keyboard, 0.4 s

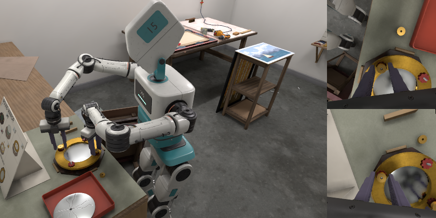R -473 889 898, 0 100 0, 96 0 29, 37. L -286 889 884, 0 100 0, -43 0 -90, 37. Base. Camera 969, 4 56 82, 100 -7 0

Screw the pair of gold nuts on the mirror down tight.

R> f1 q37 L> q37
